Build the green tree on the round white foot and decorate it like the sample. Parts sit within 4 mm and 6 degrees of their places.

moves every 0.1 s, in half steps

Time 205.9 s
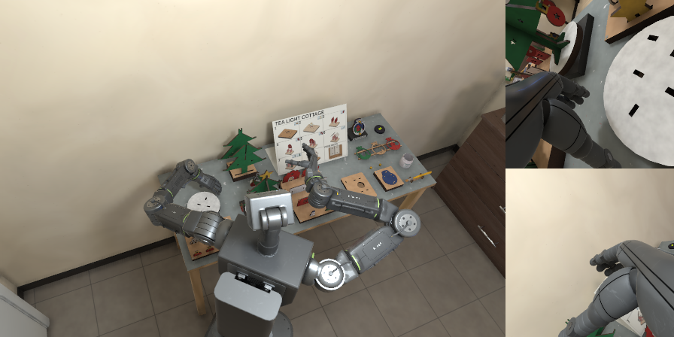C554 R556771467428520567567495574081t513490603i518589604m503590605r489590602l476588586e642778401 L469896506510597524407500538081t513510604i517413605m503415606r489414602l477422590e426833439

L496492495489474486500t500489501i500512501r500512500l500505502
L494488496484464481500t500489501i500512500m500511500r500512500l500504501e489496487
L495482498483460479500i500511500m500512500r500511500l500507501e487494486
L497478499481458478500t500495499i500511500m500512500r500512500e486492485
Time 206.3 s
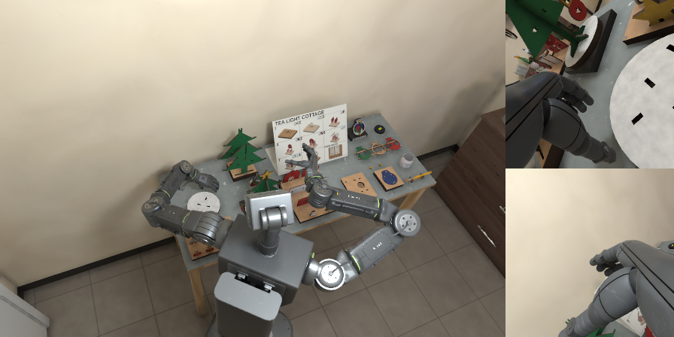C554 R556771467428520567567495574081t513490603i518589604m503590605r489590602l476588586e642778401 L469894506516597518403512519055t513497606i517428606m503431606r489429602l477430592e424833437

L503472501482458477500t500496499i500511500m500507500r500511500l500505500
L504466503482458477500t500493499i500504500m500505500r500505500l500504500
L506462504483458479500t500491500i500505500m500504500r500503500l500503500
L507460505481458480500t500490500l500502500
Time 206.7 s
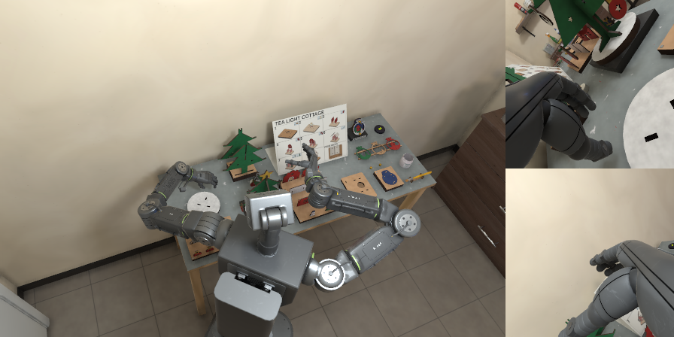C554 R556771467428520567567495574081t513490603i518589604m503590605r489590602l476588586e642778401 L469889506524596512403525493039t513489605i517437606m503438606r490437602l477435592e421831434

L512456505481458478500t500496499i500505499m500503499
L512452507482458477500t501482496i500511497m500506498
L513448509482458477500t500497500i500501500m500501500
L516446510483458479500t500501501i500496501m500498501
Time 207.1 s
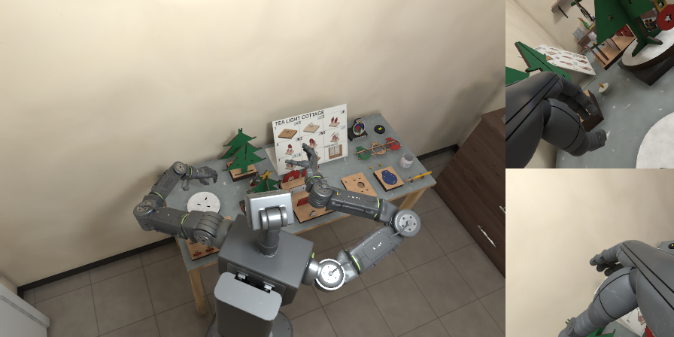C554 R556771467428520567567495574081t513490603i518589604m503590605r489590602l476588586e642778401 L472882508533594509412534467024t513478604i517443605m503441605r490438602l477436592e418828431

L519444511481458480500
L521442512481458480500e479460493
L524440513483458479500m500499500e479454497
L525438515483458479500
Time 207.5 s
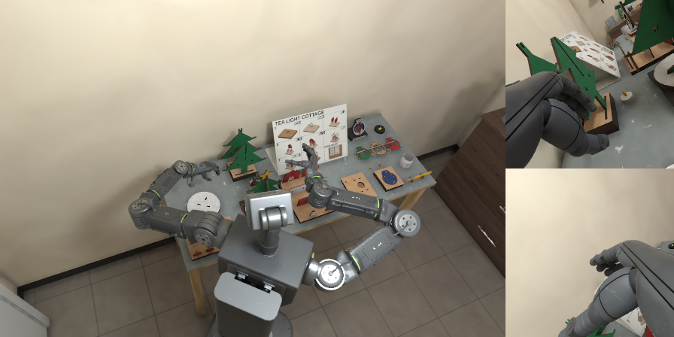C554 R556771467428520567567495574081t513490603i518589604m503590605r489590602l476588586e642778401 L475872511541591508427538444031t513483605i517438605m503439605r490438602l477436592e415822429

L526436516483458479500
L528438517481458480500
L530438521481458480500
L533440522481458480500
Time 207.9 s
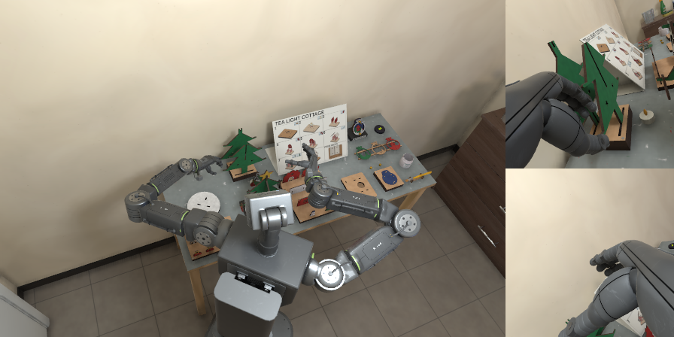C554 R556771467428520567567495574081t513490603i518589604m503590605r489590602l476588586e642778401 L480862514548587509447537424032t513483605i517438605m503438605r490438602l477436592e412812431

L535442521481458480500
L529450519482462482500
L526456516486466485500
L523460515489470486500
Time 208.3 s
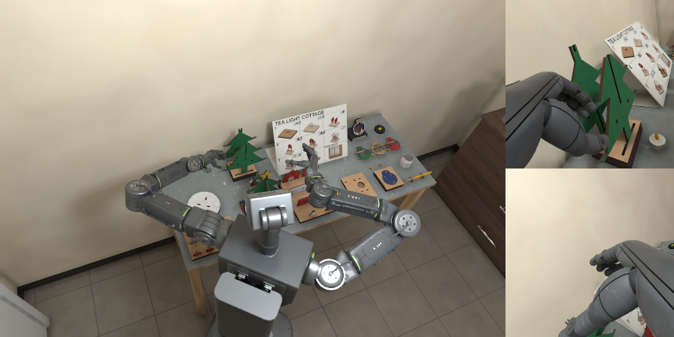C554 R556771467428520567567495574081t513490603i518589604m503590605r489590602l476588586e642778401 L485855518553584512468533411032t513483605i517438605m503438605r490438602l477436592e412801436

L527460518486468485500
L531462523482464482500
L533462531482458482500
L535466534482454482500e523576515
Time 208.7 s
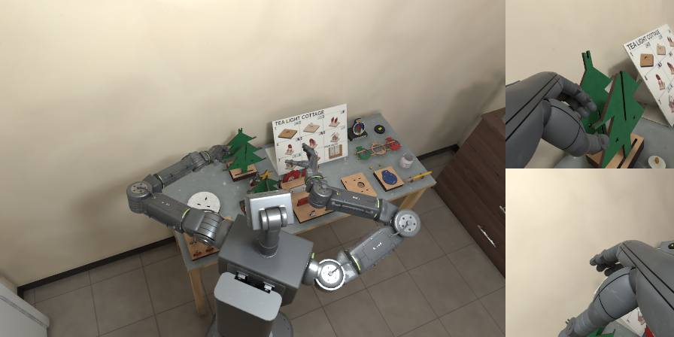C554 R556771467428520567567495574081t513490603i518589604m503590605r489590602l476588586e642778401 L490849522558580515489526404032t513483605i517438605m503438605r489438602l477436592e414806437

L534472537482452482500
L535478536481454480500
L535490536480456481500
L535498536480458483500
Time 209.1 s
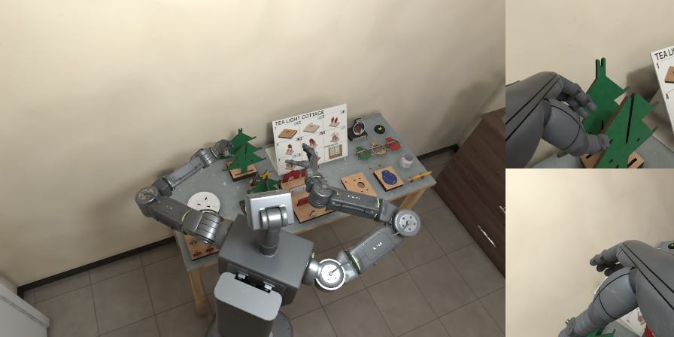C554 R556771467428520567567495574081t513490603i518589604m503590605r489590602l476588586e642778401 L496846529562576522516515402032t513483605i517438605m503438605r489438602l477436592e420820441

L528502524485468487500
L517502512
hold
hold
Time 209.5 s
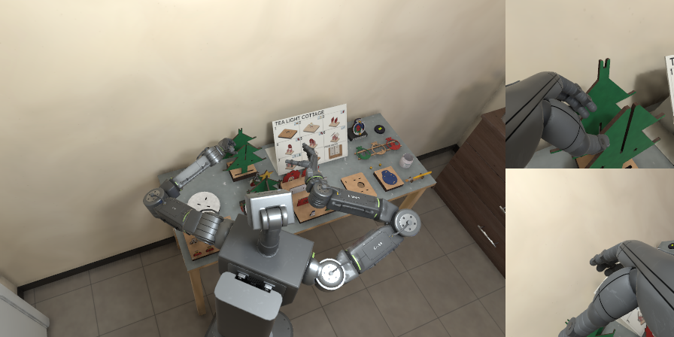C554 R556771467428520567567495574081t513490603i518589604m503590605r489590602l476588586e642778401 L499847532562574525527509404032t513483605i517438605m503438605r489438602l477436592e426827444

L501498497
hold
L507508501
L518528505
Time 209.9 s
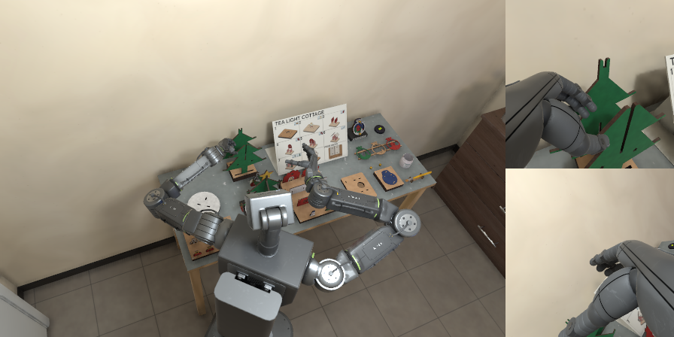C554 R556771467428520567567495574081t513490603i518589604m503590605r489590602l476588586e642778401 L499847532562574525527509404032t513483605i517438605m503438605r489438602l477436592e426828444

L529546508498500501500
L535558512
L537556511
L534548510
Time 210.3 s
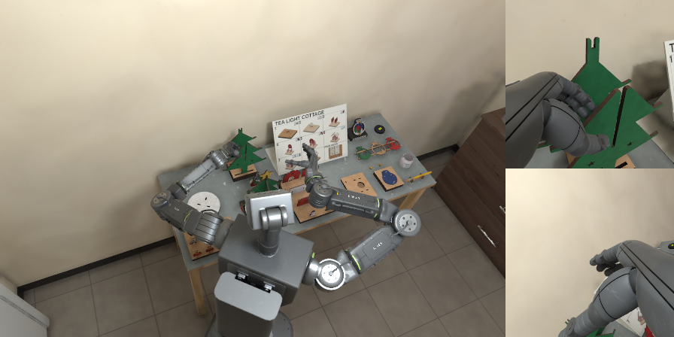C554 R556771467428520567567495574081t513490603i518589604m503590605r489590602l476588586e642778401 L504856534562575524527508404032t513483605i517438605m503438605r489438602l477436592e432834445

L525536506
L516520501
hold
hold
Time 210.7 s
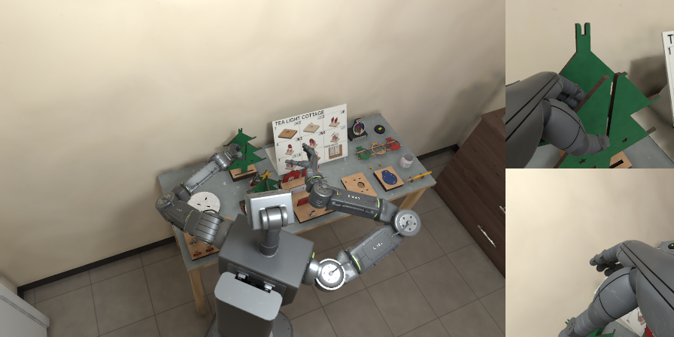C554 R556771467428520567567495574081t513490603i518589604m503590605r489590602l476588586e642778401 L507860535562575524527508404032t513483605i517438605m503438605r489438602l477436592e435838446

Lt500494500i500505500m500505500r500505500l500504500
hold
Lt500494500i500505500m500505500r500505500l500505500
Lt500495500i500505500m500506500r500505500l500505500
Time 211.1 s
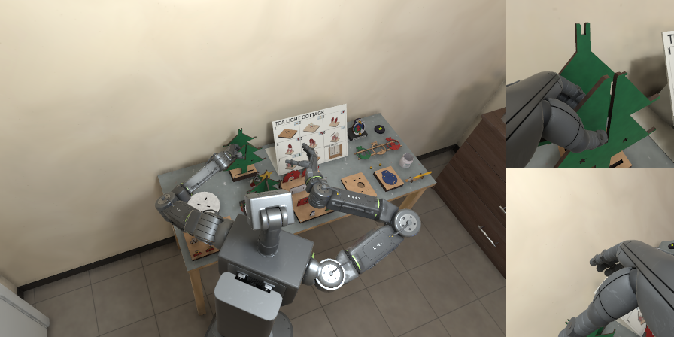C554 R556771467428520567567495574081t513490603i518589604m503590605r489590602l476588586e642778401 L507860535562575524527508404020t513477605i517444605m503444605r490443602l477441592e435838446

Lt500495500i500505500m500505500r500505500l500505500
Lt500495500i500505500m500506500r500505500l500506500
Lt500495500i500505500m500506500r500505500l500506500
Lt500495500i500505500m500506500r500505500l500506500
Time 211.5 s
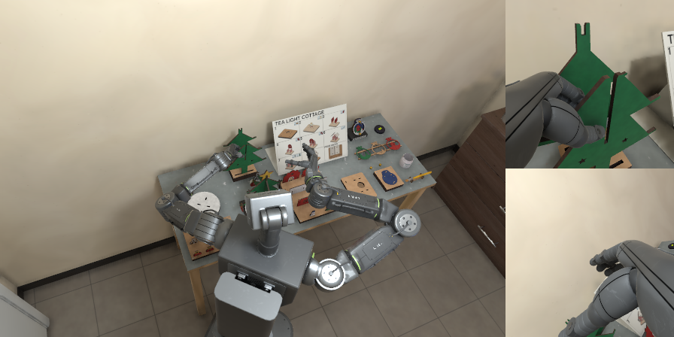C554 R556771467428520567567495574081t513490603i518589604m503590605r489590602l476588586e642778401 L507860535562575524527508404007t513471605i517450606m503451606r489449602l476448592e435838446

Lt500494500i500506500m500506500r500506500l501506500
Lt500494500i500506500m500506500r500506500l501506500
Lt500497499i500502499m500501499r500507500l500507500
Lt500492497i500503498m500501498
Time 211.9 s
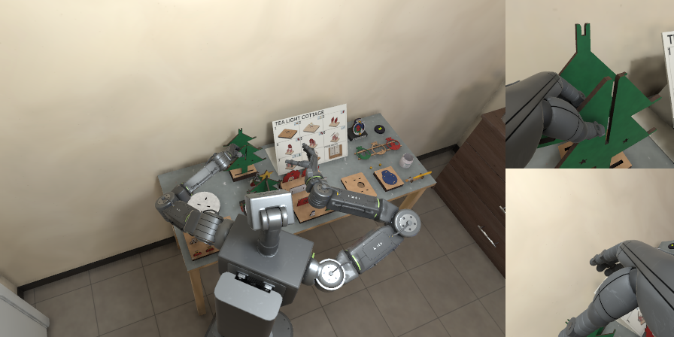C554 R556771467428520567567495574081t513490603i518589604m503590605r489590602l476588586e642778401 L507860535562575524527508404003t513469606i518453606m503454606r489457603l476456592e435838446

Lt501488495i500505497m500502498
Lr500503499
Li500506498m501504499
Lt500489496r501504498
L501496497
L501482497
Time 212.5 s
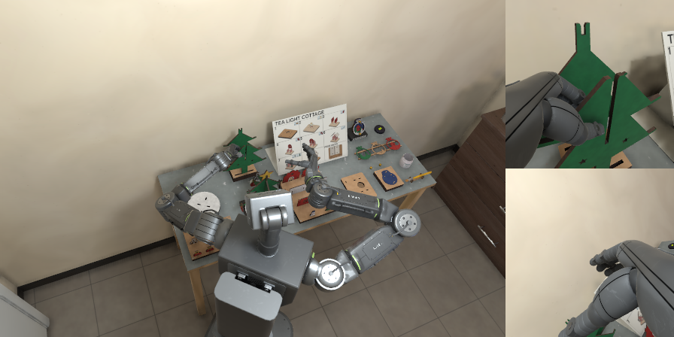C554 R556771467428520567567495574081t513490603i518589604m503590605r489590602l476588586e642778401 L507860535562575524527508404002t513468605i518453605m504455606r489457603l476458592e435838446

L501462497
L501436497
L497416495500502500500
L486408485500512500500e469448510
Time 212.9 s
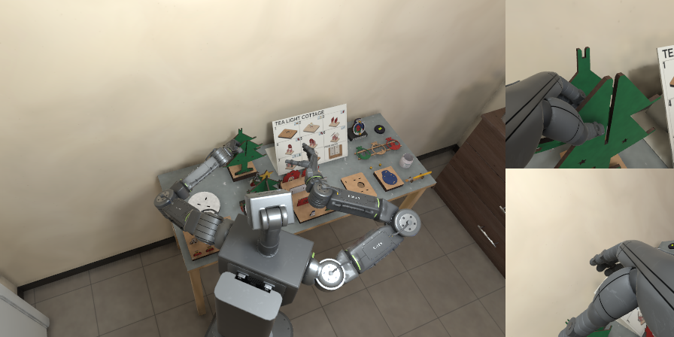C554 R556771467428520567567495574081t513490603i518589604m503590605r489590602l476588586e642778401 L507850535562575524527508404002t514468605i518453605m504455605r489458602l476458592e434835448

L470410470503522501500e445430496
L449426454504528500500e422412473
L433444439504528500500e409396451
L422460431504526500500e405364437
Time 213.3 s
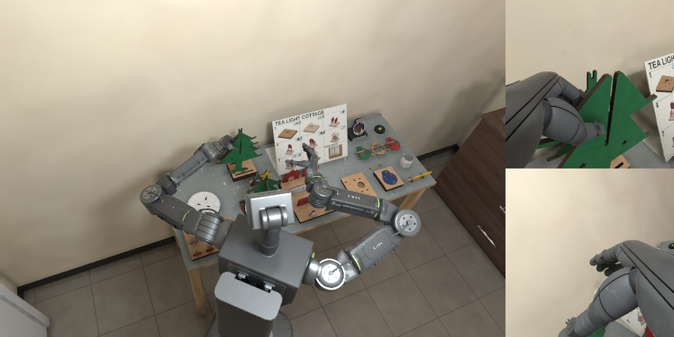C554 R556771467428520567567495574081t513490603i518589604m503590605r489590602l476588586e642778401 L498839528565575516513510401002t514468605i518453605m504456605r489459602l476458592e423822444

L419472426503524501500
L426482425503522501500
L430490421501522502500
L429498419500522500500
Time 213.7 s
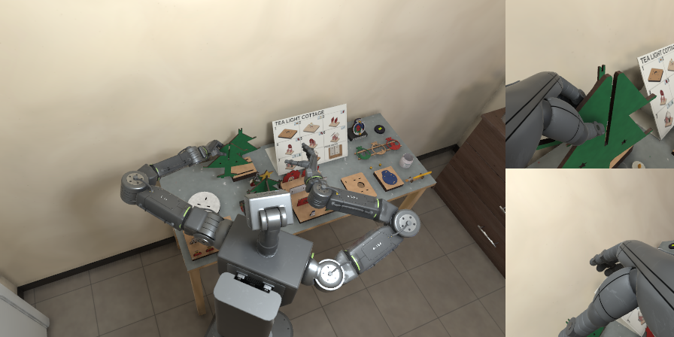C554 R556771467428520567567495574081t513490603i518589604m503590605r489590602l476588586e642778401 L486837516566575510501512401002t514468605i518453605m504456605r490459602l476458592e412787435

L420502419500520500500
L414506420502520499500
L414512420502520499500
L417522421500522500500
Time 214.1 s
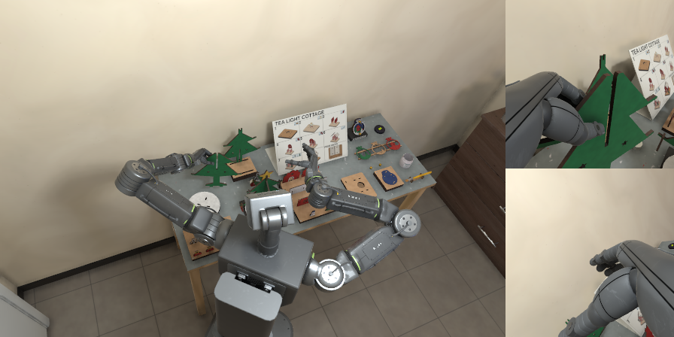C554 R556771467428520567567495574081t513490603i518589604m503590605r489590602l476588586e642778401 L472838504567574504490514401002t514468605i518453605m504456605r490459602l476458592e417763429

L420530423500524500500
L427540429501526502500
L435548436503526501500
L452552452503524501500
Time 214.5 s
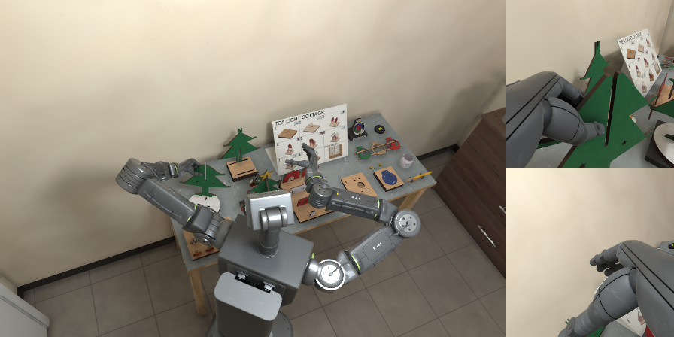C554 R556771467428520567567495574081t513490603i518589604m503590605r489590602l476588586e642778401 L461844493567574496477515404002t514468605i518453605m504456605r490459602l476458592e419758428

L466552467501522502500
L482538482
L493520490500508500500
hold
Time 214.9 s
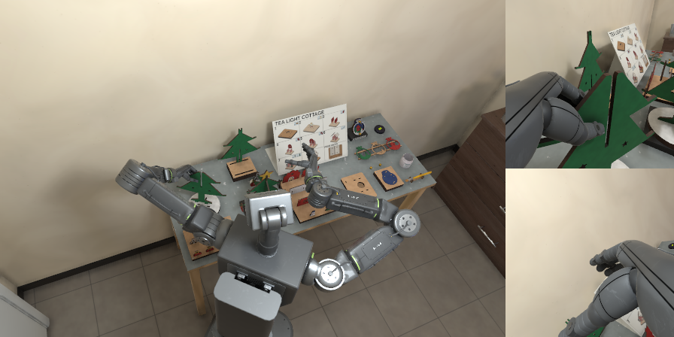C554 R556771467428521567567495574081t513490603i518589604m503590605r489590602l476588586e642778401 L458851490566575490469515406002t514468605i518453605m504456605r490459602l476458592e417763430

hold
hold
hold
L500510500500508496500
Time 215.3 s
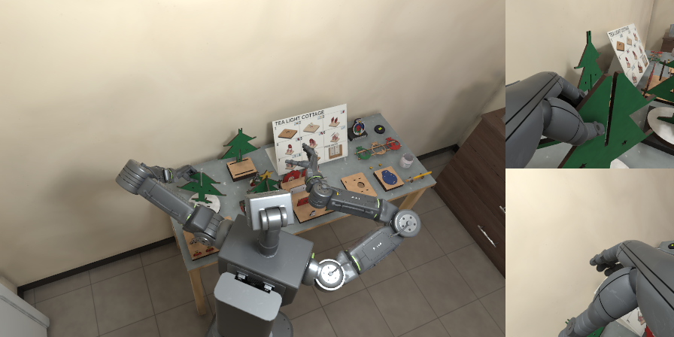C554 R556771467428520567567495574081t513490603i518589604m503590605r489590602l476588586e642778401 L457851490566574490469515406002t514468605i518453605m504456605r490459602l476458592e417763430

L500520500498514492500
L500524500498512492500
L499518498
L501512497
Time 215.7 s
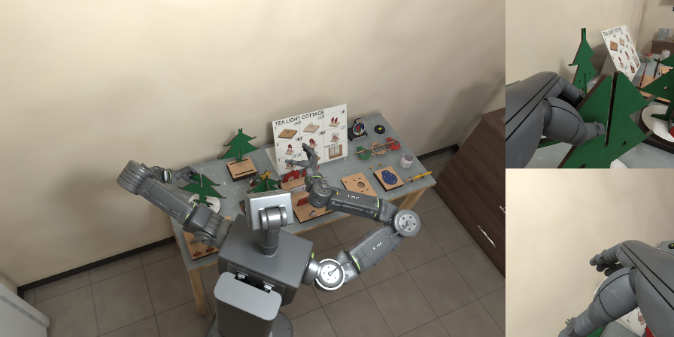C554 R556771467428521567567495574081t513490603i518589604m503590605r489590602l476588586e642778401 L457854490568572486464516408002t514468605i518453605m504456605r490459602l476458592e416768433

L503508496
L503504496500500500500
L501502497
hold
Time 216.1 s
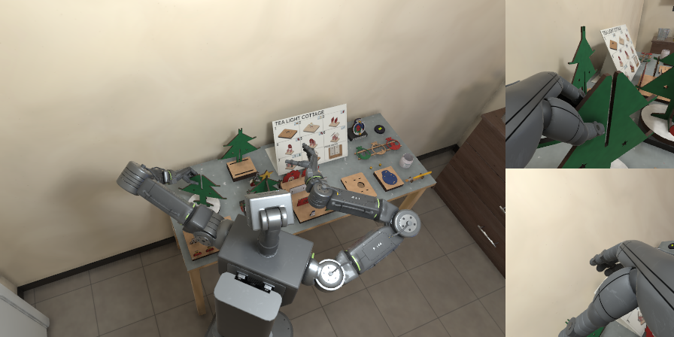C554 R556771467428520567567495574081t513490603i518589604m503590605r489590602l476588586e642778401 L458855490568572485464516408002t514468605i518453605m504456605r490459602l476458592e416769433

hold
hold
hold
L501498497500502500500
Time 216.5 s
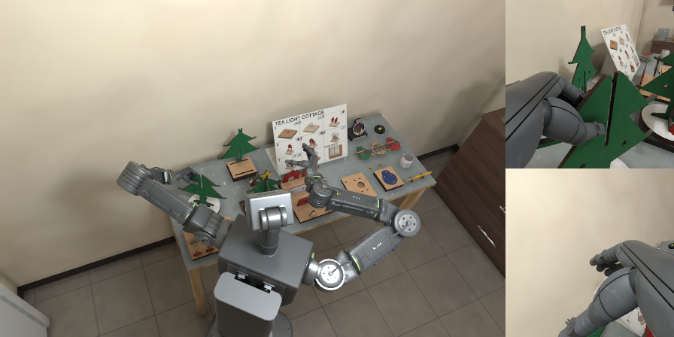C554 R556771467428520567567495574081t513490603i518589604m503590605r489590602l476588586e642778401 L457855490568572485464516408002t514468605i518453605m504456605r490459602l476458592e416770433

L501498497498502501500
hold
hold
hold
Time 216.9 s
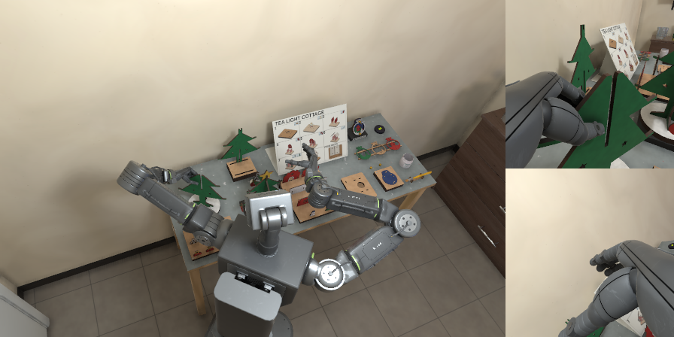C554 R556771467428520567567495574081t513490603i518589604m503590605r489590602l476588586e642778401 L457856490568572484463515408002t514468605i518453605m504456605r490459602l476458592e416770434

L503498496
L503500496502500499500
L503502496
L501504497
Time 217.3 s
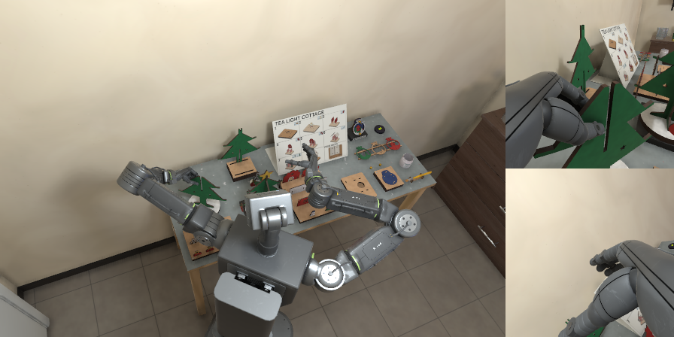C554 R556771467428520567567495574081t513490603i518589604m503590605r489590602l476588586e642778401 L458856490568572485463515408002t514468605i518453605m504456605r490459602l476458592e416770434

L501504497
L501504497
hold
Lt499489496i499507498m500502499r500501500
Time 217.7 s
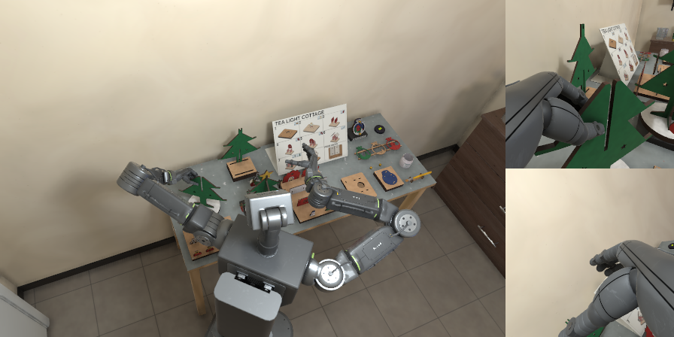C554 R556771467428520567567495574081t513490603i518589604m503590605r489590602l476588586e642778401 L458857490568571485463515408002t514468605i518453606m504455606r489459602l476458592e416771434

L501500497
hold
Lr501502499
hold
L500496496
L502494495
hold
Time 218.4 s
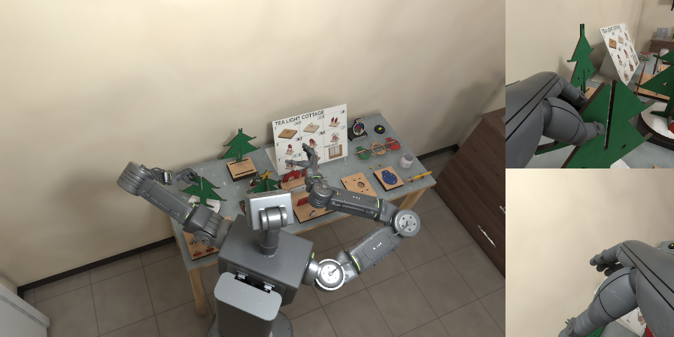C554 R556771467428520567567495574081t513490603i518589604m503590605r489590602l476588586e642778401 L458857490568571485463515408002t514468605i518453606m504455606r490459603l476458592e416771434

L503498496
L501502497
hold
Lt499494498i500504498m500501499r500501500
Lt499500500i500501500m500500501r500500501
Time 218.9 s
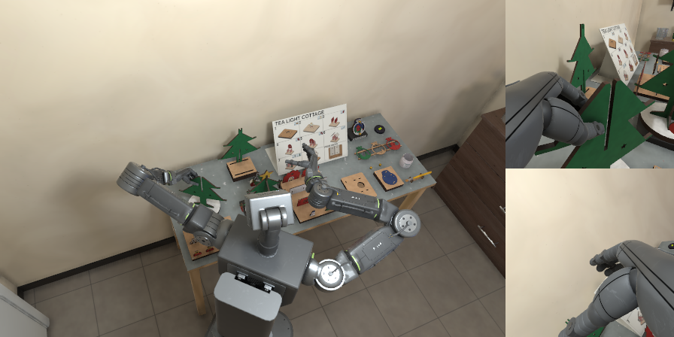C554 R556771467428520567567495574081t513490603i518589604m503590605r489590602l476588586e642778401 L458857490568571485463515408002t514468605i518452606m504455605r490458603l476458592e416771434

Lt500501500i500499500m500499500r500499500l500499500
Lt500502500i500498500m500498500r500498499l500498500
Lt500502500i500498500m500497500r500497499l500497500
Lt500503500i500497500m500497500r500497500l500496500
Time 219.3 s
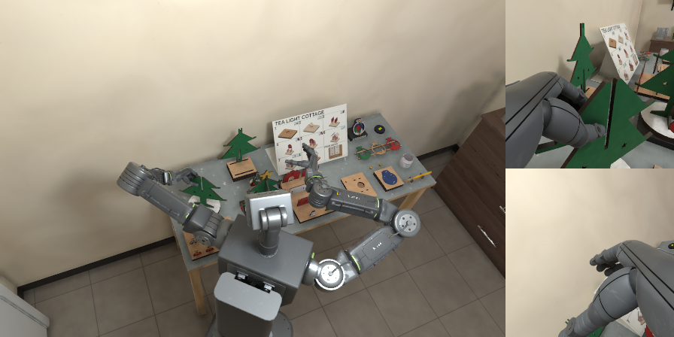C554 R556771467428520567567495574081t513490603i518589604m503590605r489590602l476588586e642778401 L458857490568571485463515408007t514471605i518450606m504452606r490456602l476456592e416771434

Lt499507500i500493500m500491500r500490500l500489500
Lt499509499i500491499m500489499r500486500l500487500
Lt499507500
Li500497500r500493500l501492500
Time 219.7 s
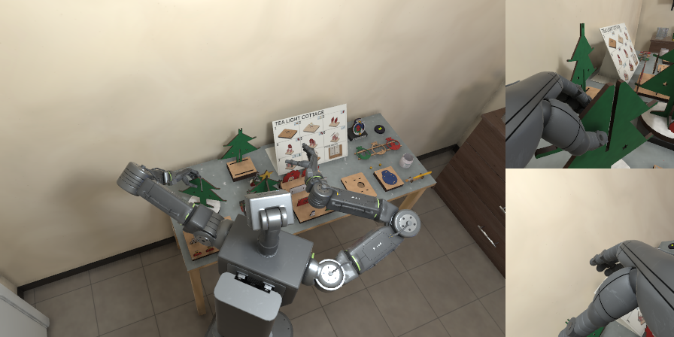C554 R556771467428520567567495574081t513490603i518589604m503590605r489590602l476588586e642778401 L458857490568571485463515408025t513479605i518442605m504442605r490443602l476443592e416771434

hold
hold
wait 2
L487482500
L475464503
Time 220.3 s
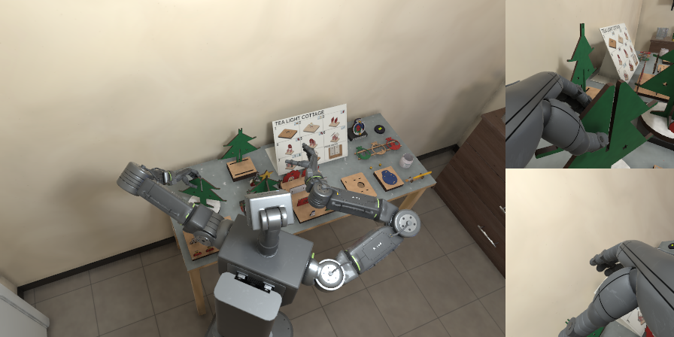C554 R556771467428520567567495574081t513490603i518589604m503590605r489590602l476588586e642778401 L457857490568571485463515408027t513480605i518441606m504441605r490441602l477439592e416771434

L474436502498502501500e524444499
L488414499495502504500
L522400489494504505500
L553398481493504508500
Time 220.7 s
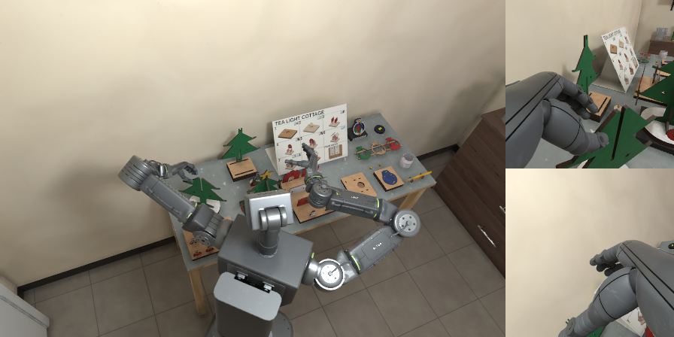C554 R556771467428520567567495574081t513490603i518589604m503590605r489590602l476588586e642778401 L455845491567572483462513408027t513480605i518441606m504441605r490441602l477439592e421760433

L577402471494504505500
L591410467494504505500
L600418462492506506500e542430457
L604428462493508508500e526448454
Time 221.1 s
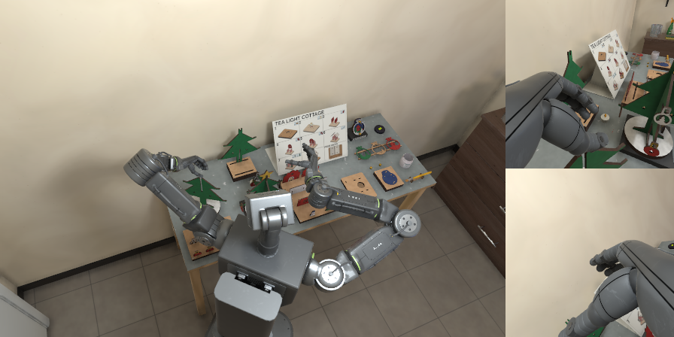C554 R556771467428520567567495574081t513490603i518589604m503590605r489590602l476588586e642778401 L468830486564574478460508409027t513480605i518441606m504441605r490441602l477439592e429745427

L604446462489510510500e516466461
L596464464490510512500e514478478
L568480476e509488491
L538492486495504504500e504494498
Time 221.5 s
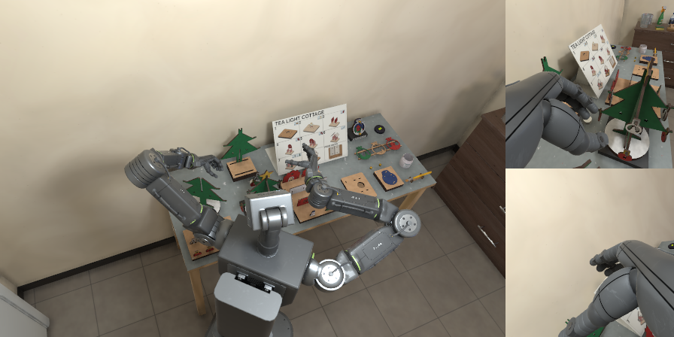C554 R556771467428520567567495574081t513490603i518589604m503590605r489590602l476588586e642778401 L484823481558576471455500411027t513480605i518441606m504441605r490441602l477439592e432740422

hold
L503498496
hold
hold
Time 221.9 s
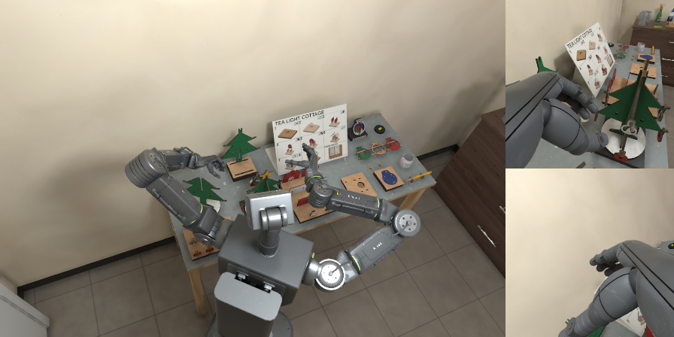C554 R556771467428520567567495574081t513490603i518589604m503590605r489590602l476588586e642778401 L485823480557576470454499411027t513480605i518441606m504441605r490441602l477439592e432740422

R500494496 L501494497
R501482497e500484500 L501482497e501484502
R501464497e500466500 L501464497e501466502
R501446497e500450500 L501444497e502448499
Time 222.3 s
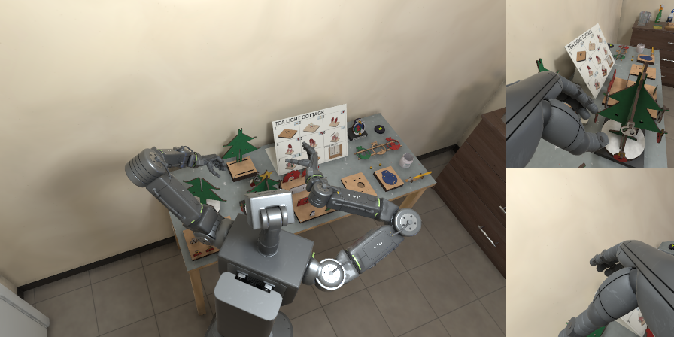C554 R556768467428520567567495574081t513490603i518589604m503590605r489590602l476588586e641775401 L485820480557576470454499411027t513480605i518441606m504441605r490441602l477439592e432737422

R502434495e500442500 L500432496e505438497
R502434495e500440500 L500432496e504438498
R502436495e500440500 L501436497e503440501
R501446497e500446500 L501448497e498448505
